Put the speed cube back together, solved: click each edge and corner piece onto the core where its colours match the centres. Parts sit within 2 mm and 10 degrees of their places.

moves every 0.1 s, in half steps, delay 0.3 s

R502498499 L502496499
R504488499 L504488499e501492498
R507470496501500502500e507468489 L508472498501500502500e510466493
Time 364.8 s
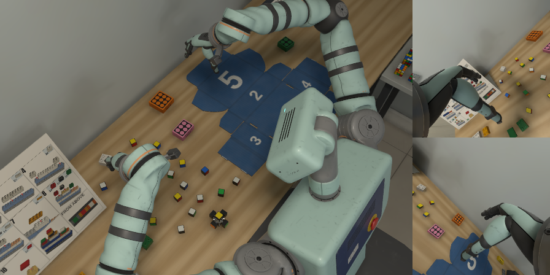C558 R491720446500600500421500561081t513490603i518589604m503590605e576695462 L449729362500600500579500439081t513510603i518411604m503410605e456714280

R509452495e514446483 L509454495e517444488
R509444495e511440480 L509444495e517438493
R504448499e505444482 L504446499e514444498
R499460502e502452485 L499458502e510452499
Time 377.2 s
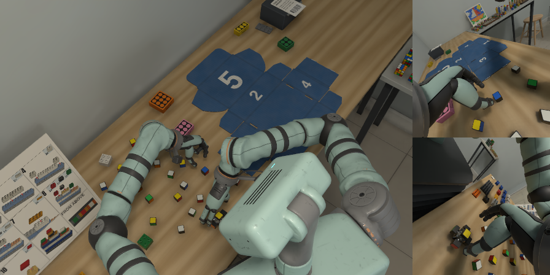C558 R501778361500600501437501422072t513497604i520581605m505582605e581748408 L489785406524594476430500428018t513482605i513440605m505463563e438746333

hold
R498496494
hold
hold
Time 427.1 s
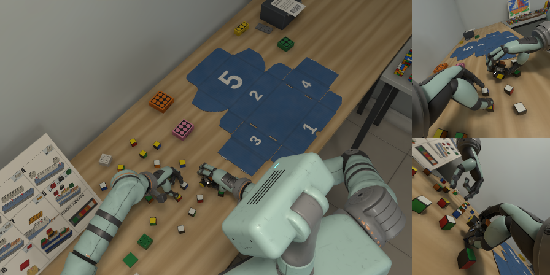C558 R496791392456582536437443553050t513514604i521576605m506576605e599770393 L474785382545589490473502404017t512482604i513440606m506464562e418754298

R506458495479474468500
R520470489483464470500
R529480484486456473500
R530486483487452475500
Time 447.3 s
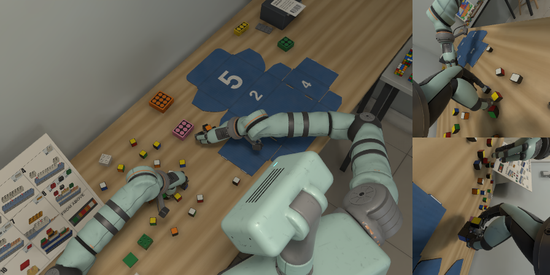C558 R496783429470572562410501456050t513510605i520572606m506572605e602745407 L473785380495600505428500430018t512482604i513439606m505463562e416746303

R535452435470458478500t504542485i499478496m498477493
R537458426474454480500t503535490i498483497m498480495
R541466420480452482500t502528494i498487499m499484497
R543472416486450483500t501522496i499490499m500487498
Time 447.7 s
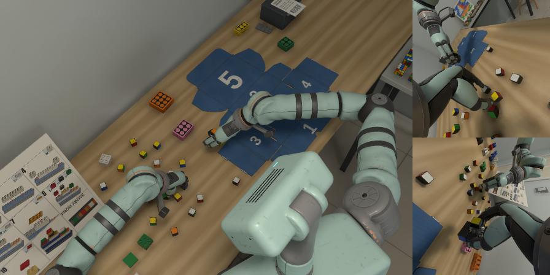C558 R503772417469586540424502435050t513509605i521571606m507572605e605728410 L473785380495600505428500430018t512482604i513439606m505463562e416746303

R546478414490446488500t501530494i499485499m500483497
R546490411495446497500t503539488i499480497m499478494
R546502411498446504500t505552477i498472494m499471490
R547510412502446512500t506555474i498471493m499470489
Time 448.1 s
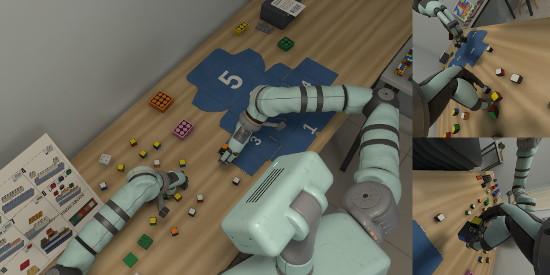C558 R512766399470594517452501412051t513508605i520572605m505572605e606722410 L473785380495600505428500430018t512482604i513439606m505463562e416746303

R547516415501448517500t506556471i498469492m499468488
R545524422497452525500
R543532426495456532500t506554474i497470493m499469489
R541538430493458536500t505549479i498473494m500472491
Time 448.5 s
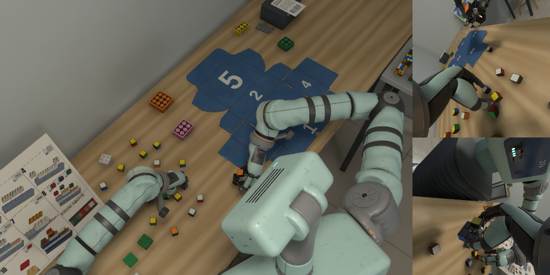C558 R522767380461592504491500400050t513509605i520571605m505571605e610724409 L473785380495600505428500430018t512482604i513439606m505463562e416746303

R536538437492460535500t506552476i498471493m500470489
R528530449494468528500t507555472i498469492m500468488e525538477
R521520462496478521500t507556472e517524483
R512510480498488510500t507556471
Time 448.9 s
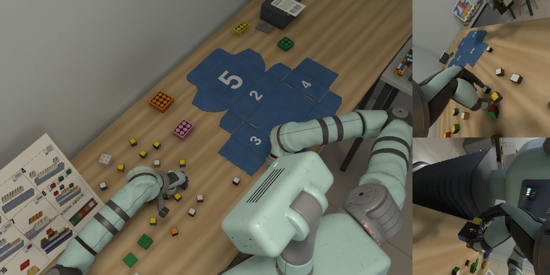C558 R531774364441579484524499403050t513509604i520571605m505571605e619734404 L473785380495600505428500430018t512482604i513439606m505463562e416746303

Rt506555473i498470493
R499496498500500500500t504551478i499473494m501472491
Rt503545484i499477496m502475493
Rt501538489i500481498m502479495 L504496499
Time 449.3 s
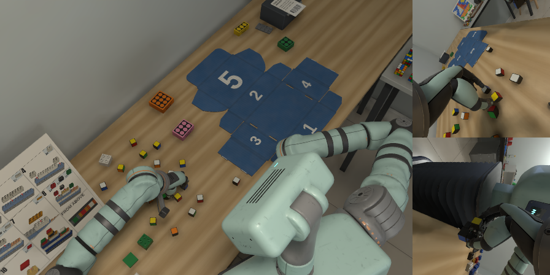C558 R534778357435571473538500408050t513509605i519571605m503570605e623740400 L473785380495600505428500430018t512482604i513439606m505463562e416746303

Rt500530493i500485498m500483496 L522496511494496492500
Rt500522496i500489499m499486497 L543496524485492484500
Rt500520497i499491499m499487498 L567498538476486473500
Rt502529494i499487499m500483496 L586498549469482466500
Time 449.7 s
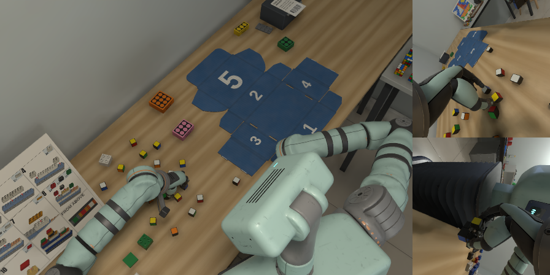C558 R534778357434571473538500407050t512509605i520571605m506571606e623740400 L474785381496600504429500430018t512482604i513439606m505463562e416746303

Rt504543486i498480497m499477493 L594498552468482461500
Rt507556473i497471493m499469488 L594502552470482460500e569532565
Rt508557472i497470493m498468488 L589504549474482462500
Rt508557471i497470492 L580504541478482466500
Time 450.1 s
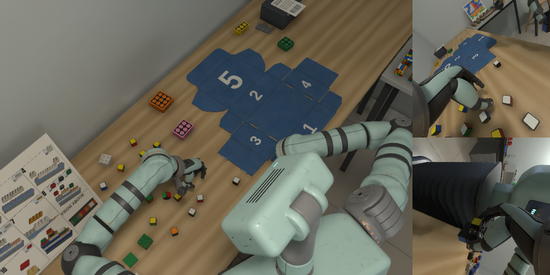C558 R534778357435571473538500407051t512507604i521571605m506571606e623740400 L491785390518597484437500423018t512482604i513439606m505463562e424748317

L554502525487488477500
Rt507553475i499472493m502470489 L529500513496494488500
Rt504548481i500475495m503474491 L513498507
Rt502542486i500479497m502477493 L506496501
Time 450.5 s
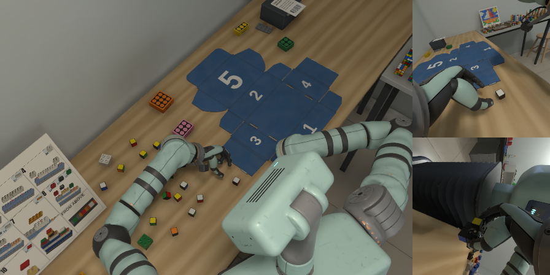C558 R534778357434571473538500407050t512509604i518571605m502570605e623740400 L510786399545584470447499415018t512482604i513439606m505463562e438753329

Rt501536490i499483498m499480495 L502496499
Rt501531493i499486499m499483496
Rt501528495i499487499m499484497
hold
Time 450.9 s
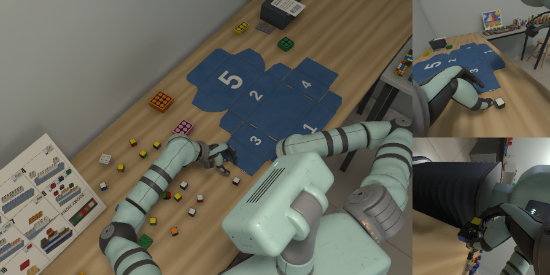C558 R534778357434571473538500407050t513508604i520570605m506570605e623740400 L513786401549582470448500415018t512482604i513439606m505463562e442755331

Rt502536491i498483498m500481495
Rt505549482i498477496m499475492
Rt507556473i498471493m499470488 L499498496
Rt507557472i498470493m499469488 L496498495
Rt507557471i497470492m499468487
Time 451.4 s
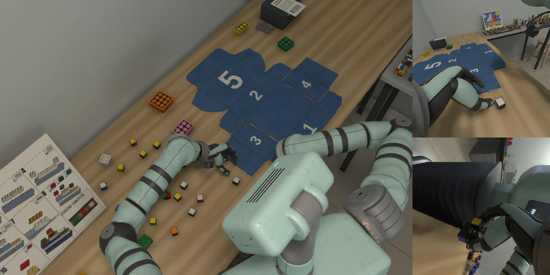C558 R534778357434571473538500407051t512507604i520570605m506570606e623740400 L513786401549582471448500415018t512482604i513439606m505463562e442755331

Rt507556473m498469488
Rt507552478i496474494m497472490 L500496497
Rt507546483i498478496m498475492
Rt506539488i498482497m498479494 L504502492
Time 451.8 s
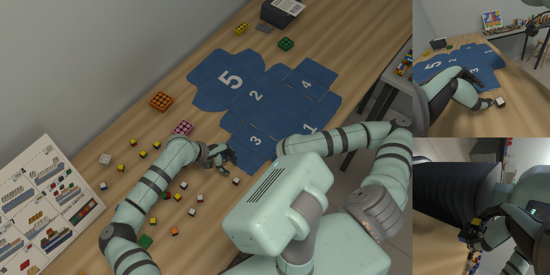C558 R534778357434571473538500407050t511508604i521570605m507570605e623740400 L512787401549582471448500415018t512482604i513439606m505463562e441755331

Rt505532493i499486499m499483496 L509510482
Rt503524496i499490499m499487497 L513520474499500498500
Rt502523496i499490499 L513530469
Rt502530494i499486498m499484496 L511532473t500495500i500506500
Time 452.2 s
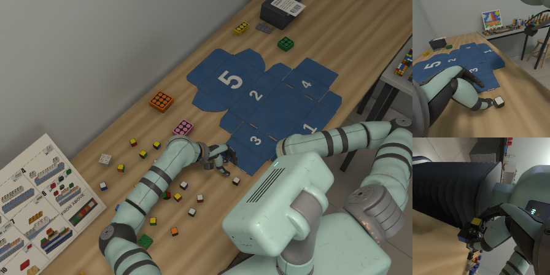C558 R534778357434571473538500407050t513508604i520570605m506570605e623740400 L513787400549582471448500415018t512482604i513439606m505463562e441755331

Rt503543487i498479497m499477494 L507528484
Rt506556473i498471493m499470488 L504518492i500506500
Rt506558471i498470492m499469487 L502508496t500496500i500507500
Lt500496500i500506500
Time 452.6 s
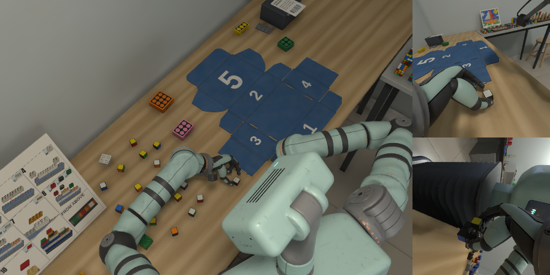C558 R534778357434571473538500407051t514507604i520570605m506570605e623740400 L516794395549582470448500415015t512480604i513441606m505463562e441760327

Rt506557471 Li501507500
Rt505554475i496473494m497471489 L499494498t500499500i500504499
Rt505549481i496476495m497474491 L499490496503504500500t500495499i501507498m500500499
Rt504542486i497480497m498477493 L498476491508510501500t501490497i502510496m500500497
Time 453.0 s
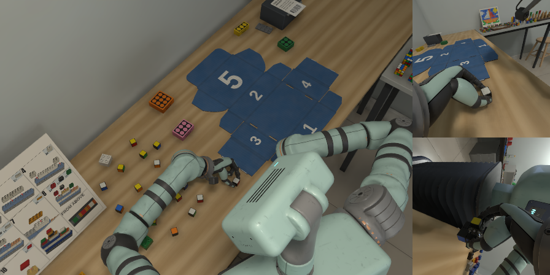C558 R534778357434571473538500407050t513508604i522570605m507570605e623740400 L516796394549582470448500415008t512476605i513448606m505463562e442761327

Rt503535491i499484498m499481495 L497458484516520500500t502488496i502511496
Rt502529495i500488499m500485497 L494456477519532505500t502487496i502512496m500500497
Rt501527495 L493466472522540511500m500500497
L494478471521544514500t501488497
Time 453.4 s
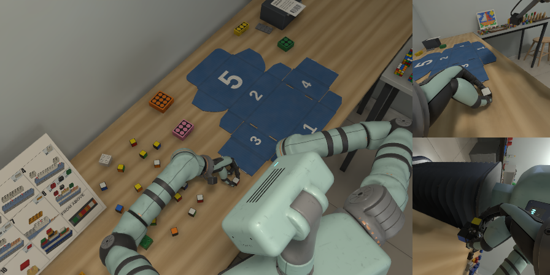C558 R534778357434571473538500407050t513508604i520570605m505570605e623740400 L516793393547583471443504418007t512476605i513450606m505463560e441761327

R500498497t502536491i499485498m499482495 L496484470521548516500m500500497
Rt504549482i498477496m499475492 L495486468522548518500
Rt506557472i497471493m499469488 L492488468524548514500
Rt507558471i497470493 L492490468526548510500m500500498
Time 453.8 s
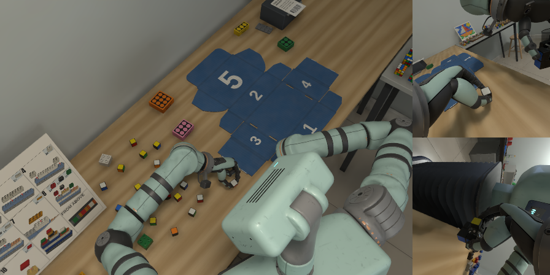C558 R534778357434571473538500407051t513507604i520570605m506570606e623740400 L514787388531591473420509440007t513476604i513450606m505463557e439757328

Ri497470492m498468487 L493492467526548507500
Rt506556473i497471493m496469488 L493494467528546506500
Rt505552478i497474495m496472490 L491494466527546504500m500499498
Rt505546483i498478496m496475492 L491496466527548501500
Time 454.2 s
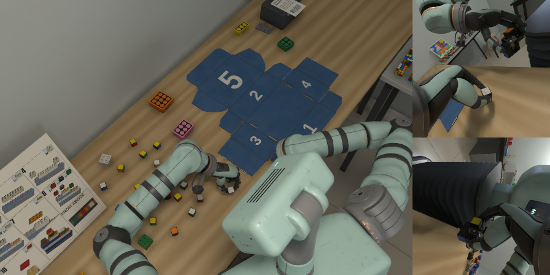C558 R534778357434571473538500407050t513508604i520570605m508570605e623741400 L512786382513598484403509475007t513476604i513450606m506463555e438754329

Rt504539489i499482498m499479494 L491498466527548499500
Rt503531493i499486499m499483496 L489500468526546494500
Rt501528495i499488499m500485497 L488500466526548491500
Rt500527495 L488502466526548491500
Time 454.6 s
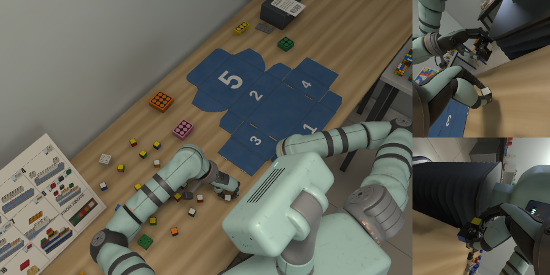C558 R534778357434571473538500407050t513508605i520570605m505570605e623741400 L510785375508600502401508514007t513476604i513450606m506462553e437755327

Rt501535491i499483498m499481495 L488504469525548490500
Rt503548482i499476495m499475491 L488506469523546484500
Rt505556473i498470493m499470488 L488508469520546481500
R487498497t506557471i498470492m499469487 L488508469520548481500e502524477
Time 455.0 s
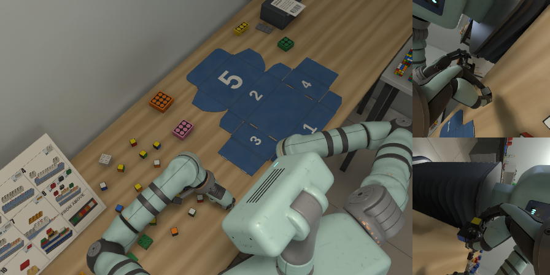C558 R534778357434571473538500407051t514507604i520571606m505570606e623741400 L508786369518597518414507550007t513476604i513450606m506462553e435758322

R466500497497502500500i497470492 L486510470520548481500e505522481
R446504497t506556472m500469488 L489516473517544483500
R432506499t506557471 L489524478517538486500
R439504498500502500500 L490530482514528491500t501494499i501506498
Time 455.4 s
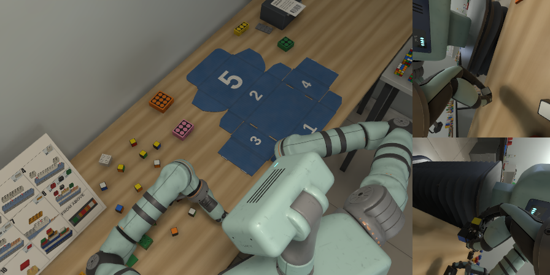C558 R532778357434571473538500407050t513508604i520570605m504570605e622741400 L506788362540589523438507579007t513476604i513450606m506462553e434763316

R463500496 L494528487509514498500t499500500i500501500
R485498497 L497522490506506501500t500501500i500499500
R496496498t507555475i497473494m496470489 L496512493t500501500i500498500
R499496498t507550480i497476495m496473491 L496506498t501502500i500498500
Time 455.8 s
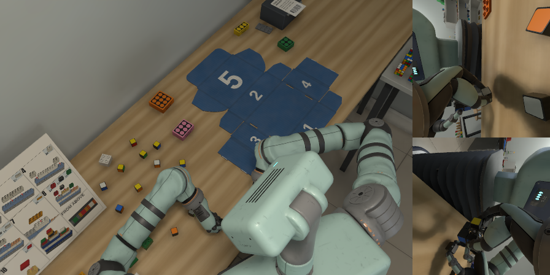C558 R519780357435571473537498407050t512508604i521570605m508570605e609748404 L504794358553582521461502592008t513477604i513450606m506462553e435768312

R499498498t506544486i498480497m498476493 Lt500502500i499497500
Rt505537490i499484498m500480495 L499498498t500507500i499491500m500502503
Rt503529494i500488499m500485496 Lt500505500m500501503
Rt501521497i500492499m499488497 Lt500502500m500501506
